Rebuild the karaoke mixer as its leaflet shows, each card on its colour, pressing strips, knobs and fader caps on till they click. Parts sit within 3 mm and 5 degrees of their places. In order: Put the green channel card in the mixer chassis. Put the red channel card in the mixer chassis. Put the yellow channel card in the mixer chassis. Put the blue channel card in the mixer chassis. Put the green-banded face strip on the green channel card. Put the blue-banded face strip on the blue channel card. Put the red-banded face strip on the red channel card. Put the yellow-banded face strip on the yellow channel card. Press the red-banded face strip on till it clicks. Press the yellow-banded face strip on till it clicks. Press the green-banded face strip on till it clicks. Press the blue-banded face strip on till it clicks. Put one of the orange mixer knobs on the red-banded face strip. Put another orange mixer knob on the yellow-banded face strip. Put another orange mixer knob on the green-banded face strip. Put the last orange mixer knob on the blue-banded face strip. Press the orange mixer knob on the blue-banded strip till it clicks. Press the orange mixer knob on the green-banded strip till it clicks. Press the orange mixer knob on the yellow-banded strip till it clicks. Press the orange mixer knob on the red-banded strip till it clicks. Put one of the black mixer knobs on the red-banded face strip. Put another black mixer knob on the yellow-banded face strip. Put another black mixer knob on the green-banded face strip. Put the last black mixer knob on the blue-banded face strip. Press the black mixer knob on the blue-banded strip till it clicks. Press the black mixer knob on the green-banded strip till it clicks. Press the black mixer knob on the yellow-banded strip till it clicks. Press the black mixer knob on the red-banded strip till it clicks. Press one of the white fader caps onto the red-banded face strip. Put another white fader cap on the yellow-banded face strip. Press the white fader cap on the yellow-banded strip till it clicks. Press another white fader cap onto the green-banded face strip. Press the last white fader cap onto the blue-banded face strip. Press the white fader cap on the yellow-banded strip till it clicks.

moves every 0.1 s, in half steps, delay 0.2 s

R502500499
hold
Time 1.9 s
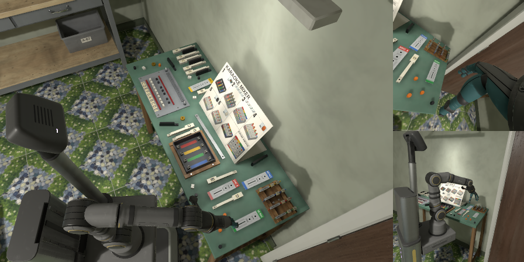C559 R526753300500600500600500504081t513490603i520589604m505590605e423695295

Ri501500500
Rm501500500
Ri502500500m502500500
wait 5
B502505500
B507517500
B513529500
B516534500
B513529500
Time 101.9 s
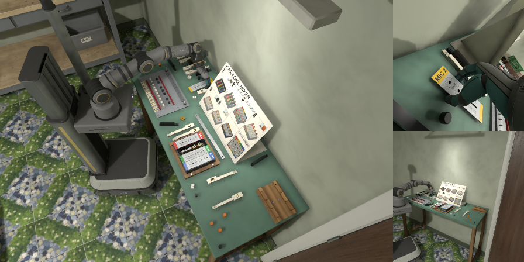C559 R519808517500600500548500412040t513512605i520565605m505565605e439746496

Rt500500499i500499500m500499500
Rt500505499i500499500m500499499
Rt501511498i500497499m500497498
Rt501514498i499495499m500495498
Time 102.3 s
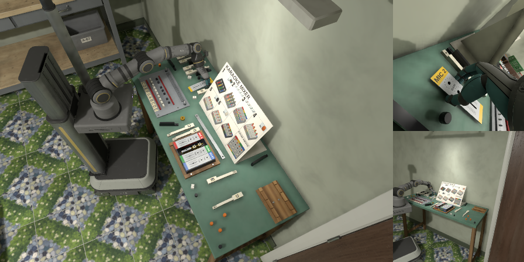C559 R519808517500600500548500412039t513513604i520564605m505564605e439746496

hold
R501484497i499493499m500493499
R501460497
R501426497
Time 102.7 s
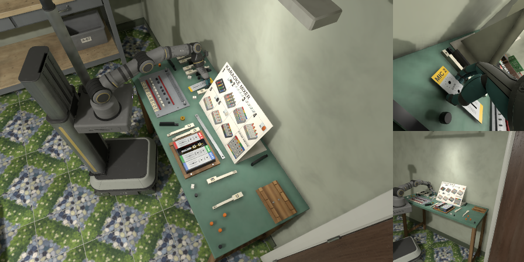C559 R519807517500600500548500412037t513514604i520563605m506563605e439746496

R499394498i500494499
R500370496
R497360488
R492364469
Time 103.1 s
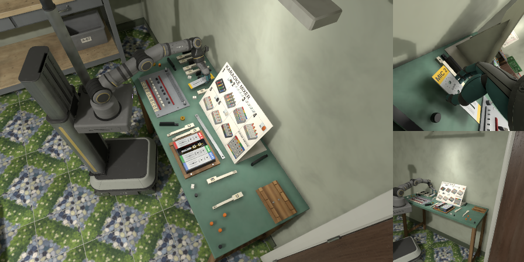C559 R519794517500600501548500412037t513514604i520563605m506563605e438741496

R484378441
R478406412
R471438386498502501500
R467466369
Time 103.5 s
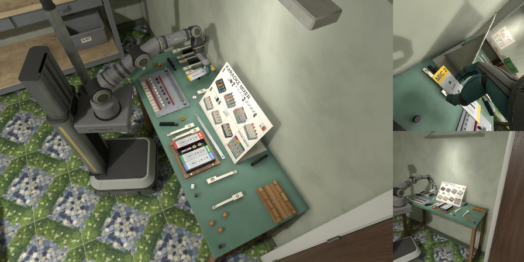C559 R517773508500600501548500412037t513514604i520563605m506563605e435728491

R466486360500504500500
R466494356
R467498355
R470500356
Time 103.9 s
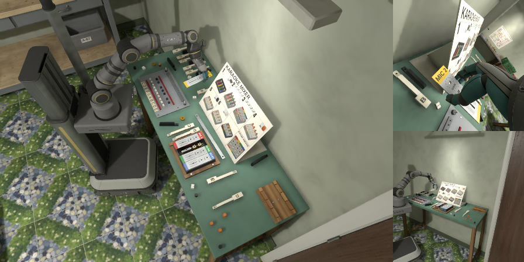C559 R512770490501600500547500412036t513514604i520563605m506563605e426712480

R475500355499504503500
R478500353
R482498355
R485498353500504500500
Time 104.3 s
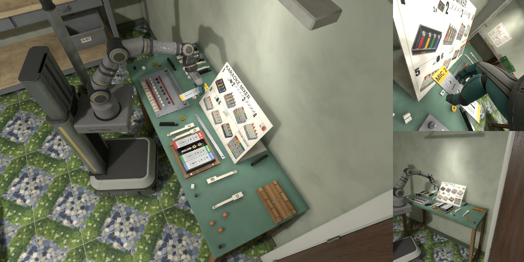C559 R507771467500600500546500411036t513514604i520563605m506563605e419705472

R488498354
R492500353
R497500353500502500500
R500500354e508504457
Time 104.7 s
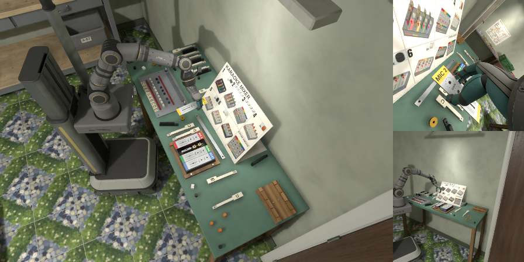C559 R505770442500600501544501410036t513514604i520563605m506563605e415702466

R504502353500504500500
R505514358
R508532367
R505556392
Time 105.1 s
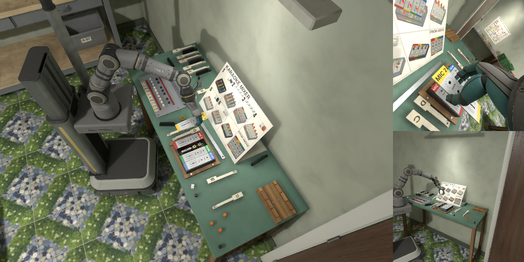C559 R505771422500600501543501410036t513514604i520563605m506563605e417703459

R504578429
R503584463499502498500
R500576486
R500558496
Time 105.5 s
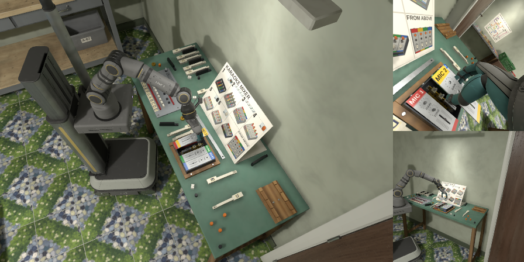C559 R506783408500600501542501409036t513514604i520563605m506563605e423707455

R500534500500500500500
hold
R500504500
hold
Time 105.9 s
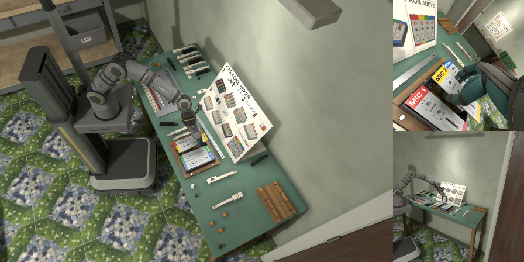C559 R506789407500600501542501409036t513514604i520563605m506563605e425709455

hold
R500512500497500502500
R502526499494500506500
R503536501492500510500
R503536501492500510500
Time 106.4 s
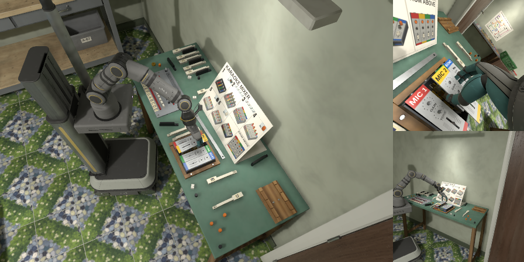C559 R506790407499600500542500409036t513514604i520563605m506563605e426710455

R503530501
R500522500495500503500
R500518500
R500514500
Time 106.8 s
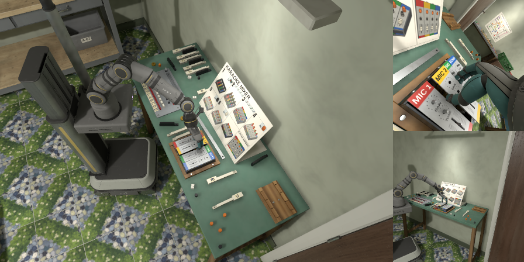C559 R506795407495600496542499409036t513514604i520563605m506563605e430712456

hold
hold
hold
hold
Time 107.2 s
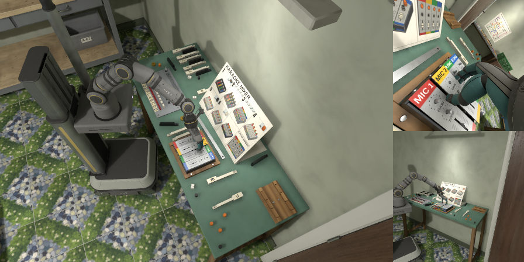C559 R506797407494600495542498409036t513514604i520563605m506563605e430713456

hold
hold
R500502500
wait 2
Rt501509499i499495500m499495499
Rt500503500i500498500m500498500
Rt500499500i500501500m500501500
Rt500498500
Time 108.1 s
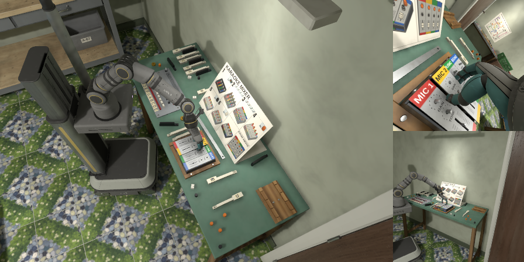C559 R506797407494600495542498409037t513514604i520564606m505564606e430713456

Rt500498500i500502500m500502500
Rt500497500i500502500m500502500
Rt500494500i500505500m500505500
Ri500505500
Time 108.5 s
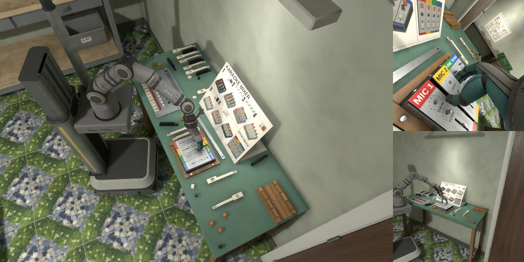C559 R506797407494600495542498409041t513513604i520566605m506566606e430713456

Rt500493501i500505500
Ri500502500
R500498500t500495500
R501486502i500499500
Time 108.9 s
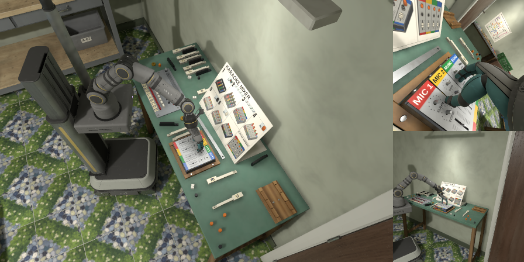C559 R506797407494600495542498409049t513509605i520571605m506570606e430713456

R497472502
R481464500496498493500t500501500
R463466497491498486500t500503500
R451478498488498481500
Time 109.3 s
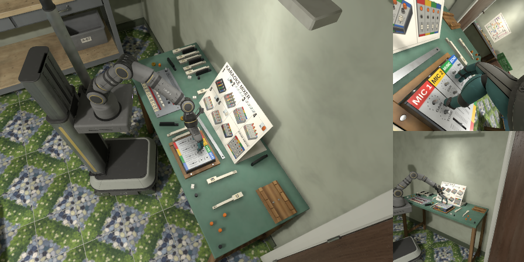C559 R505794408495600495542498409052t513505604i520570605m506570606e429711457

R452490499488500481500
R467498500
R483502499496500493500t500501500
hold
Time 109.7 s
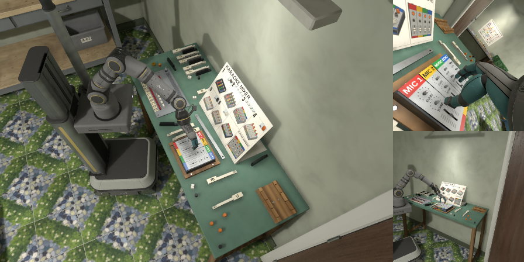C559 R498791407505599488542487410049t513508604i520570605m506570606e422706461

hold
hold
hold
R499514498
R499528498
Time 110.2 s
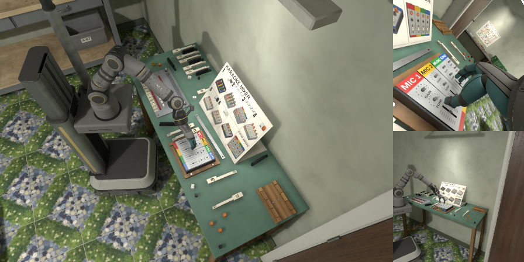C559 R498792407506599488542487410049t513508604i520570605m506570606e421706462

R499534498
R500532500501500502500
R500526500
R500520500
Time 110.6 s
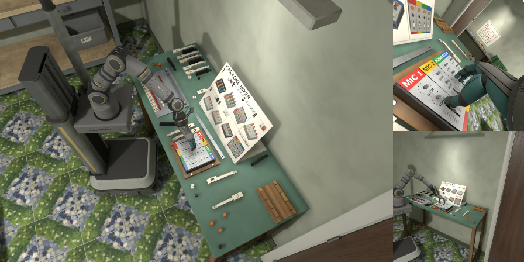C559 R498796407505599488542487410049t513508604i520570605m506570606e424707462

hold
hold
hold
R501496497
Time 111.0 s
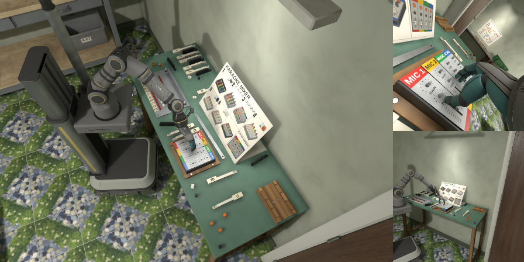C559 R497797407505599489542488410047t513510604i520570605m506570606e424707462

R503480493t499498501
R511470476497500499500
R521468458
R526486448
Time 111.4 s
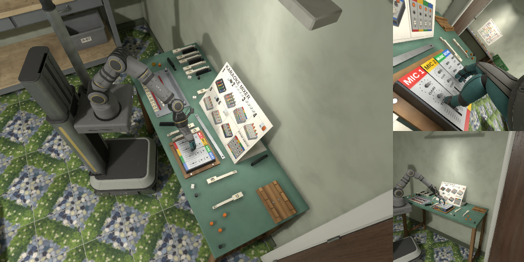C559 R498794406505599489542488410049t512508605i520570605m506570606e423707461

R525508446t500501500
R519524462
R509528477
R504526491
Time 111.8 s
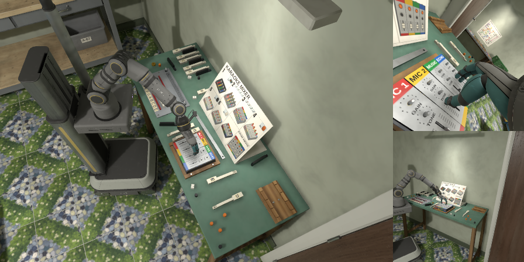C559 R501795399505599489542488410049t512509605i520570605m506570606e427710457

R502522496
hold
hold
R501518497t501500500
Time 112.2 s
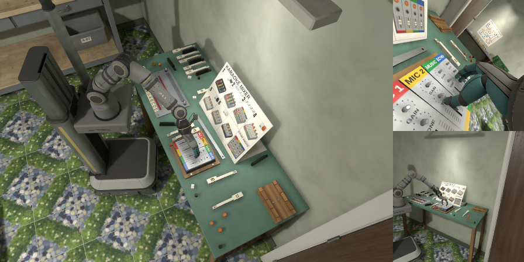C559 R502797398506599489542488410049t512509605i520570605m506570606e428711457

hold
Rt501501500
Rt501501500
R502514499
R502498499e496496498
R504480495
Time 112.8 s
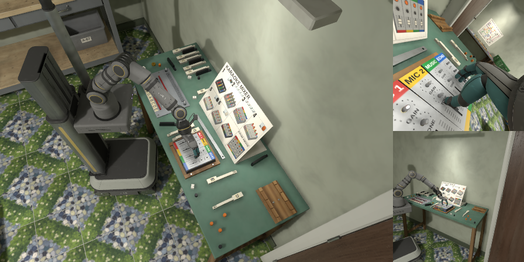C559 R502797398505599490542488410049t513508604i520570605m506570606e428711456

R512470478
R521468458
R526486448
R525510446
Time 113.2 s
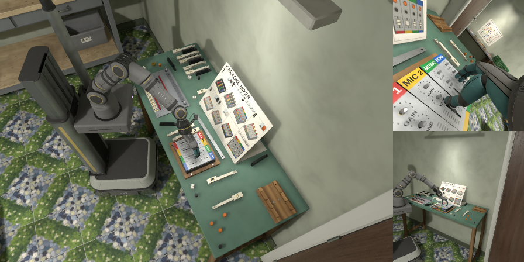C559 R503793395505599489542488410048t513509604i520570605m506570606e427711454

R519524462t499499500
R509528477
R505526492
R501522497
